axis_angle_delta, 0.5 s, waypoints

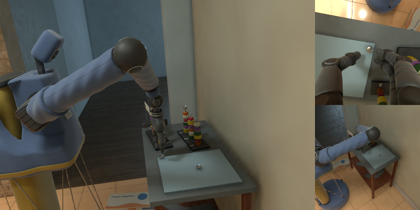R 620 -99 86, 1 -1 -100, -12 99 -1, 38, tips 0 -31 176, 15 30 178, -15 30 178. Base. Camera 556 -1370 736, 5 95 -31, 99 -8 -9

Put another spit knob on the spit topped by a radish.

position: 0.0 0.0 -4.6; rotation: -0.39 0.31 -0.87 0.1; gripper: 2.6; thumb: 0.0 0.8 0.0; index: 0.0 -0.8 0.0; middle: 0.0 -0.9 -0.1
base: 0.0 0.0 0.0
